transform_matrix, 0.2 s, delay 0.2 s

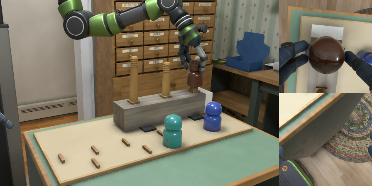R 515 -7 83, 39 43 -81, 80 -60 7, 126, tips 0 -75 146, 12 74 147, -12 74 147. L 492 663 188, -3 32 -95, 100 2 -2, 52, tips 0 35 145, 12 -34 146, -12 -34 146. Base. Camera 1310 -27 433, -83 47 -32, 49 87 2
right matrix: 0.457 0.798 0.393 0.515 0.679 -0.598 0.426 -0.007 0.575 0.072 -0.815 0.083; gripper: 0.126; thumb: 0.000 -0.075 0.146; index: 0.012 0.074 0.147; middle: -0.012 0.074 0.147
left matrix: -0.011 1.000 -0.027 0.492 0.947 0.019 0.320 0.663 0.320 -0.022 -0.947 0.188; gripper: 0.052; thumb: 0.000 0.035 0.145; index: 0.012 -0.034 0.146; middle: -0.012 -0.034 0.146
base: 0.000 0.000 0.000

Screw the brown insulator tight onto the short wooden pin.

right matrix: 0.457 0.798 0.393 0.515 0.678 -0.598 0.427 -0.007 0.576 0.071 -0.815 0.083
left matrix: -0.383 0.913 -0.137 0.496 0.858 0.407 0.312 0.664 0.341 0.002 -0.940 0.189; gripper: 0.042; thumb: 0.000 0.028 0.144; index: 0.012 -0.028 0.145; middle: -0.012 -0.028 0.145
